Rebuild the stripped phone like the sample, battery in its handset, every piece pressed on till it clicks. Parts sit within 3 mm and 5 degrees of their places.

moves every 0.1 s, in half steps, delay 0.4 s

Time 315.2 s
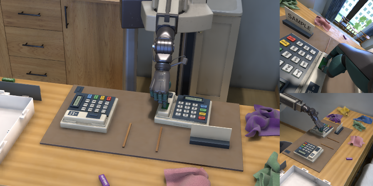C533 R531738600512599504475507403001t515534622i516565622m506535585r491531576l482532569e531683650

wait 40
Rt500495501i500507500
Rt499481503i499518500
Rt499467502i499528498m500501501r500501500l500501501
Rt500465500i500528496m500501502r500501501l500501502
Rt501475498i501520496r500501502
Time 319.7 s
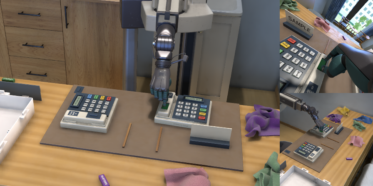C533 R531735600512599504475507403002t515534622i515567623m506535585r491530576l482531568e531680650

Rr500500501
Rt500493499
Rt500496499
R496498498500502500500t500500499i500498501l500500501
R483490499500506500500t500505500i500495502
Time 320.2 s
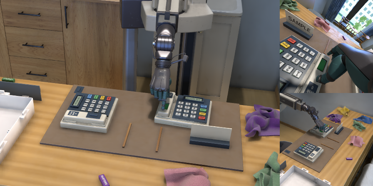C533 R531735600512599504475507403056t515497624i515600620m506536586r491531578l482532569e531680650

R462482500500514500500t500508500i500492502
R437482502499524503500t500510500i500491502
R418486505499530503500t500510499i499491500
R409492510499534503500t499511492i499492496
R410496514500536504500t500511487i500491491
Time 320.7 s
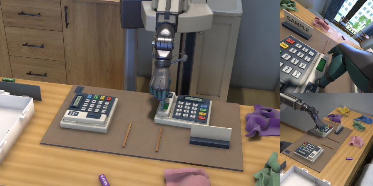C533 R530734599512599504474507404061t515493622i516601619m506536587r491531578l481532570e531679650

R407496518500536504500t501509487i501491487
R410496522500536504500t501509491i501490488
R412498525500536504500t501509494i501490492
R414500528502536503500t501510496i501490497
R414500533502536503500t501510497i501491499
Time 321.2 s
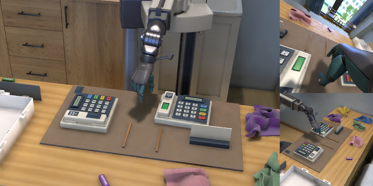C533 R509731602511599500448506415036t515510615i515587617m506536587r491531578l481532570e521676651

R415500537503536505500t501510499i501495500
R417500541502536506500t501502499i501495499
R419502544502536503500t501500500i500495500
R421502547502536503500t500499500i500496500
R425504550503536505500t499502500
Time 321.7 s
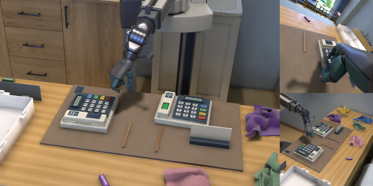C533 R485730609508600498423505436015t517524605i517571605m506536587r491531578l481532570e509676654

R427504553503536505500t499501500
R429506557504536502500t500502499i501496498m500499499r500500498l501500499
R431510560504536502500t500501500i500499500m500500501r500500499l501501500
R435514562505538504500i500499499m500500501
R437518566505538504500t500501500i500501500
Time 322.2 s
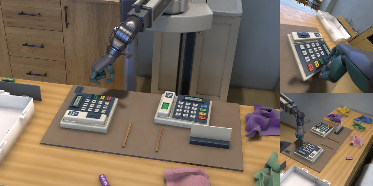C533 R464730622504600497407503465008t518528604i518565605m506536587r491531578l481532570e498676659

R444522564504536502500t500501500l500500501
R454532558504532502500
R463540547504526502500
R476540529501516502500
R491530513501506502500
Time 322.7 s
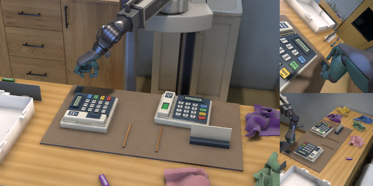C533 R446733638501600498400501498005t517530604i518564604m506536587r491532578l482533570e486679664

R499518503
hold
hold
hold
hold
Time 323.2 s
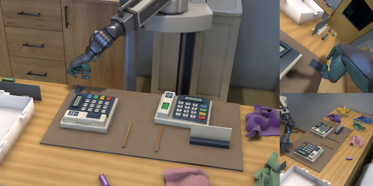C533 R437742649500600499401500517004t517531604i518564605m506536587r491532578l481532570e480686668

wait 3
R501504497500502500500
R500510496
R500512493
R500510493
R500510493502500499500
R501510494
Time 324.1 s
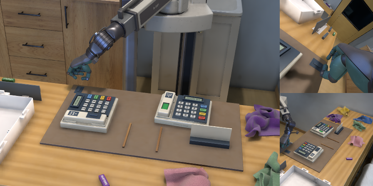C533 R437744649500600500402500518004t517531604i518564605m506536587r491532578l481532570e480687667

R501510494
R500510496
R500512496
R501512497
R502512496
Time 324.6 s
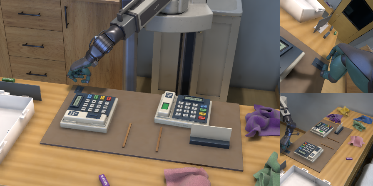C533 R437746648500600500402500518004t517531604i518564605m506536587r491532578l481532570e480690666

R501512494
R500512496
R501510497
R501510497
R501512497
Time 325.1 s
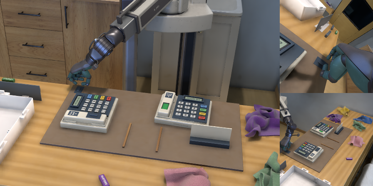C533 R437750647500600500402500518004t517531604i518564605m506536587r491532578l481532570e480692665

R501512497
R502512499
R502510499
R499508498
R499504498
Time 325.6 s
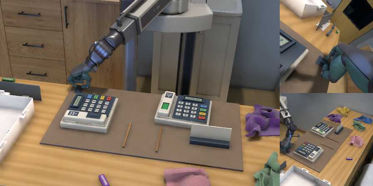C533 R437753647500600500402500518004t517531604i518564605m506536587r491532578l481532570e479695664

R501504497
R502504499
R502506499
R501500497i499500501
hold
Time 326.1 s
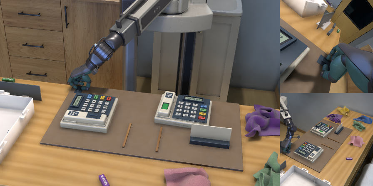C533 R437755647500600500402500518004t517531604i518564605m506536587r491532578l481532570e479697664

Ri499501501
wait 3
Rt500503500i500498500
Rt500505500i500496499
hold
Ri500496499
Rt500502500i500496500
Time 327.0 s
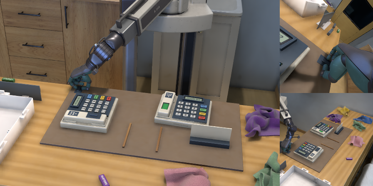C533 R437755647500600500402500518004t517531604i518564605m506536587r491532578l481532570e479697664

Ri500496500
Rt500498499i500499499m500500499
R502502499t501501498i501497498m500499497r500499497l501500498
Rm500498496r500499496l502499496
Rt501504499i501497499m500498496r500499496
R499502498t500504499i500496499m500498496r500499496l502499496
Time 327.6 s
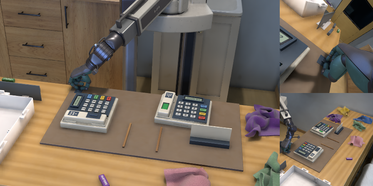C533 R437755647500600500402500518000t517536604i519559605m506536587r491532578l481532570e479697664

Rm501498496r500499496l501500496
R499504498m501499496r500499496l501500496
Rm500499496r500499496l501500496
Rm500499496r500499496l501500497
hold
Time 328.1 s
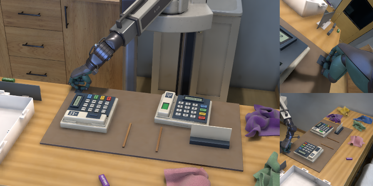C533 R437755647500600500402500518000t518536604i519558604m506534582r491530574l483531565e479697664

Rm500500497r500500496
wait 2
R499496498m500500498r500500497
R499490498
R501486497498500501500t500505498i501496498
R503480498
R507462493
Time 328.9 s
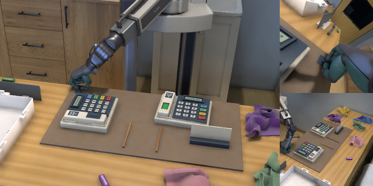C533 R437755647500600500402500518000t518536604i519558604m507532575r492529567l483531559e479697664

R515442483
R536430460
R561432435502502499500
R580448421
R594464417500502500500
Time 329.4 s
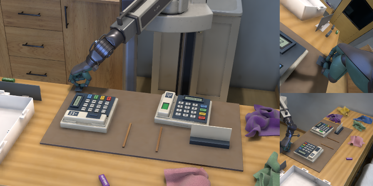C533 R438749646500600499402500518000t518537604i519557604m507532573r492529567l483531559e480693665

R604478418500502500500
R609486422500502500500
R612494427499504498500
R616498433
R621502440501502497500
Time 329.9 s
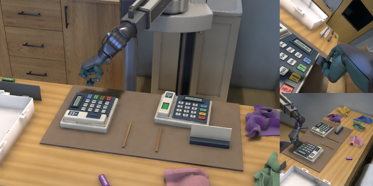C533 R455734630500600500402500519000t518537604i519557604m507532573r492529567l483531559e494680651

R624504445501502497500
R625506451
R627506458499502498500
R624508464
R617510471502502499500
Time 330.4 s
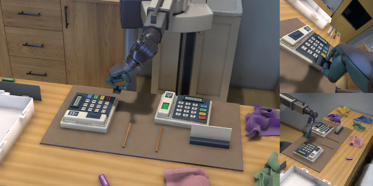C533 R485732612499600500402499522000t518537604i519557604m507532573r492529567l483531559e519678634

R601514481502502499500
R583518485501502497500
R554522492
R530522495
R511514498
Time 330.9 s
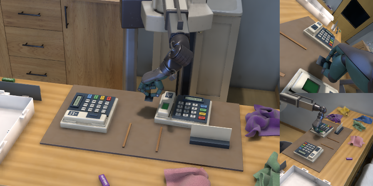C533 R521733601499600500403499524000t518537604i519557604m507532573r492529567l483531559e551680622

hold
R499500498
hold
hold
hold
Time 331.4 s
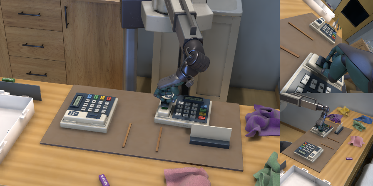C533 R531738600500600500403500525000t518537604i519557604m507532573r492529567l483531559e557683621

hold
R500502500497506499500
R502506499490514499500
R501508497490516499500
R499510498t501505497
R497510499
R500508500
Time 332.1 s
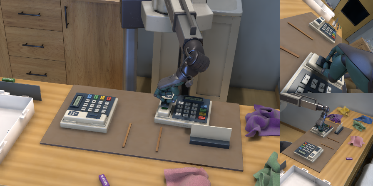C533 R531738600500600498404501528000t518537604i519557604m507532573r492529567l483531559e557683621

R500506500
R499506498
R499506498
R499508498
R499500498
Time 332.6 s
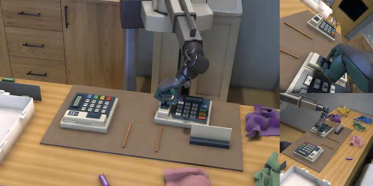C533 R532740600500600495406502533000t518537604i519557604m507532573r492529567l483531559e557685621

hold
hold
hold
hold
hold
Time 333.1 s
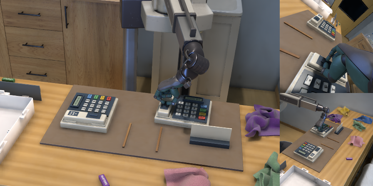C533 R532740600500600495406502533000t518537604i519557604m507532573r492529567l483531559e557686621

R499504498
R499508498
R499512498
R499518498
R499520498
R499522498
R499522498
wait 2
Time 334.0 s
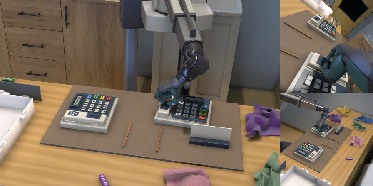C533 R532741600500600495406502533000t518537603i520558603m507532573r492529567l483531559e557686621

R499508498
R499500498t500503499i500496500l501500500
R499496498t500501499i500499499r500500499l501500500
R499496498t500500499i500501499r500500501l500500501
R497496499t500499499r500500501l500500501
Rt500498500i500501500
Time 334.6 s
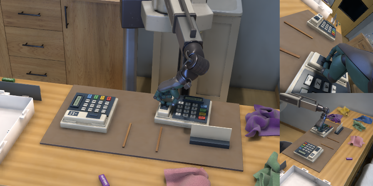C533 R532741600500600495406502533000t518537603i520558602m507532573r492529567l483531559e557687621

Rt500497500i500502501m500500502l500500501
Rt500494501i499506502m500502507r500500503l500500506
Ri499506502r499502505
Ri499505502m499503509r499502505l500500504
R500498500i499502501m499502507r499502506l500500502
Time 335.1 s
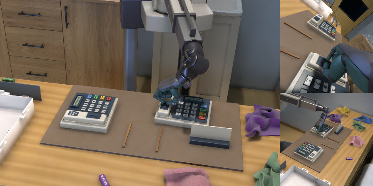C533 R531740600500600495406502533000t518536603i519559602m507532573r492529568l483531559e557685621

R500494500t499497500i499503501m500501503l500501502
R499488498m500501503l500501502
R499478498r500500502l500502506
R499468498t500499500i500502500
R499458498t500496500i499505500l500501502
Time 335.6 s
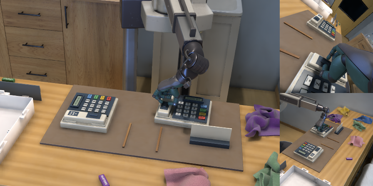C533 R532740600500600495406502533005t518530604i518565605m506535583r491531574l482531564e557685621

R500450500t499493501i499508500l500500502
R498446501t499491503i499510500l500500501
R498444501t498489505i498510505
R499444503t498489508i498510509
R499446506t499488512i499511513
